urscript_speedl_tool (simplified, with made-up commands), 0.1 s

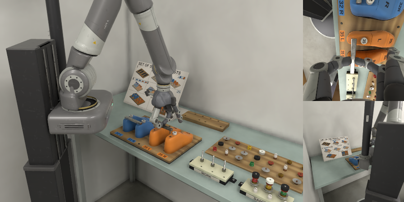R 56 574 1098, 0 100 -1, 66 0 75, 6, tips 0 -17 158, 30 106 172, 0 13 160, -30 101 174. Base. Camera 709, 0 38 92, 100 -1 0

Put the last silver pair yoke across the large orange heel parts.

speedl(in_tool([-0.002, -0.004, 0.027, 0.00, 0.00, 0.00]), a=5)
rq_move(255)
set_thumb([0.000, 0.000, 0.000])
set_index([0.000, 0.000, 0.000])
set_middle([0.000, 0.000, 0.000])
set_ring([0.000, 0.000, 0.000])
set_base([0.000, 0.000, 0.00])
